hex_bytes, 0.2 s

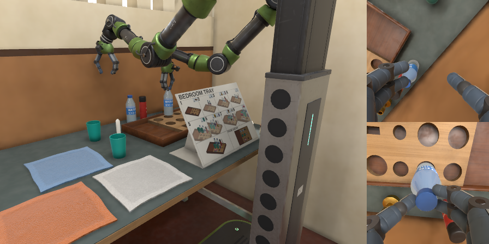R -92 244 1403, -2 100 -3, -53 -3 -85, 20, tips 0 -22 145, 12 14 146, -12 14 146. L -397 131 1265, 0 100 0, -98 0 21, 51, tips 0 35 145, 12 -33 146, -12 -33 146. Base. Camera 448, 0 31 95, 100 0 0

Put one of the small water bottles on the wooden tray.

8027FE808800800800F62800800800800800800800800800800800800800800800968800800800800800800800800800800800800
